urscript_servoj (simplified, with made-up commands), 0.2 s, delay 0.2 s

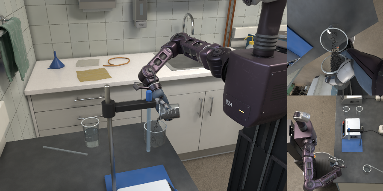R joints 62 96 -85 125 -49 65 -78, 268 -205 1048, -9 99 -9, -21 -11 -97, 47, tips 13 8 104, 18 66 105, 3 70 106, -11 71 102, -23 67 92. Torso joints 743. Camera 678 544 1546, -34 -83 -44, -93 38 0
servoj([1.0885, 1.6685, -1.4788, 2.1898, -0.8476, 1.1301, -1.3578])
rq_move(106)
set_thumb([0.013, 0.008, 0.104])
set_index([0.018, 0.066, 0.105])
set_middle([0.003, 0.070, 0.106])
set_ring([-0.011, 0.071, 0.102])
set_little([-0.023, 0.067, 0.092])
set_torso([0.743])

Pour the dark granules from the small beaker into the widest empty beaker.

servoj([1.0702, 1.6539, -1.4955, 2.1493, -0.7645, 1.1274, -1.3298])
rq_move(153)
set_thumb([0.015, 0.046, 0.094])
set_index([0.017, 0.046, 0.101])
set_middle([0.003, 0.057, 0.103])
set_ring([-0.011, 0.067, 0.102])
set_little([-0.023, 0.065, 0.092])
